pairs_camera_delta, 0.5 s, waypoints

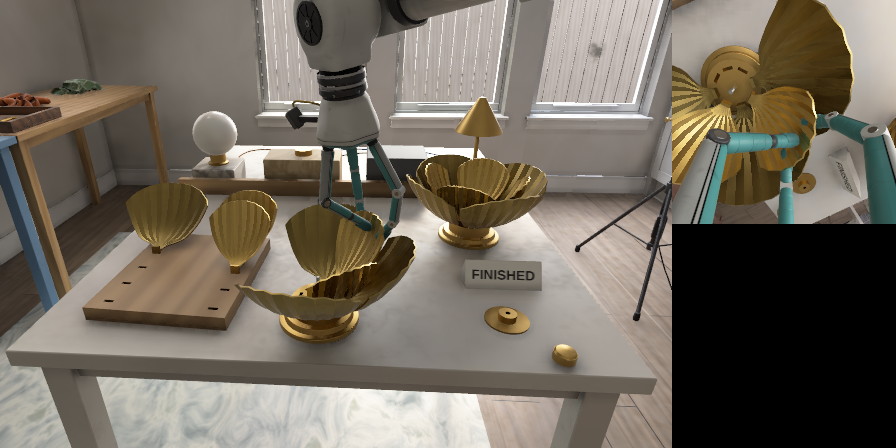R 37 13 657, 13 86 50, 85 -36 38, 33, tips 0 13 189, 22 16 200, -22 16 200. Base. Camera 418, -1 -90 -43

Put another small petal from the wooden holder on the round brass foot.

position x=-1 y=+9 z=+4 rotation rx=+0.1 ry=+0.0 rz=+0.0 grip=-15 thumb thumb_x=+0 thumb_y=+17 thumb_z=-10 index index_x=-8 index_y=-19 index_z=-4 middle middle_x=+8 middle_y=-19 middle_z=-5 | base forward=+0 left=+0 turn_left=+0.0
